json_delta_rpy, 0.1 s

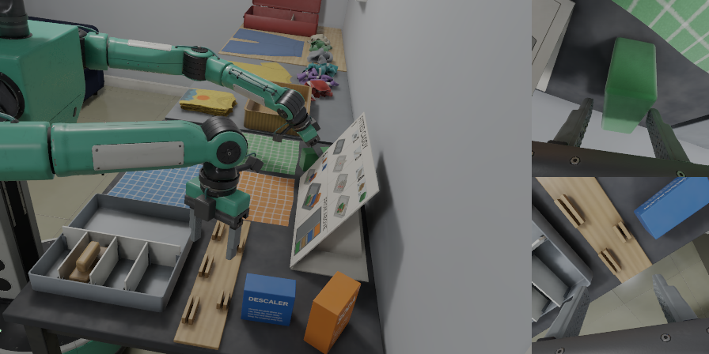R 637 -467 991, -2 -8 -100, 87 -49 2, 73. L 900 177 870, 56 18 -81, -32 95 -1, 62. Base. Camera 703 -1055 1523, 2 84 -53, 99 4 11

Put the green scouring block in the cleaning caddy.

{"right": {"position": {"x": 9.1, "y": -2.7, "z": 1.9}, "rotation": {"roll": 1.3, "pitch": -0.5, "yaw": -1.2}}, "left": {"position": {"x": 1.7, "y": 0.7, "z": -0.5}}}
